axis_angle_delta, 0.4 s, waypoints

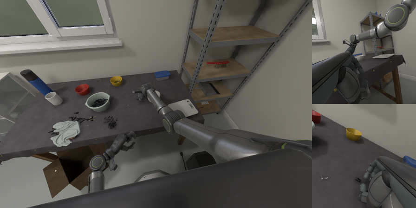R 811 11 15, -2 20 -98, 100 9 0, 8, tips 21 37 128, 21 74 130, 7 52 89, -11 48 79, -25 46 71. L 427 77 11, 23 -68 -69, -77 31 -56, 7, tips 21 -38 128, 21 -74 130, 8 -52 88, -12 -47 78, -25 -47 71. Camera 131 -14 730, 63 -12 -77, -19 -98 0

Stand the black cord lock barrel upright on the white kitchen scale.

right position: 0.6 1.4 -0.7; rotation: 0.10 -0.21 -0.97 1.6; gripper: 0.8; thumb: -0.1 0.0 0.0; index: 0.0 0.0 0.0; middle: 0.1 0.0 0.0; ring: 0.0 0.0 0.0; little: 0.0 0.0 0.0
left position: 0.0 0.0 0.0; gripper: 0.8; thumb: 0.0 0.0 0.0; index: 0.0 0.0 0.0; middle: 0.0 0.0 -0.1; ring: 0.0 0.0 0.0; little: 0.0 0.0 0.0
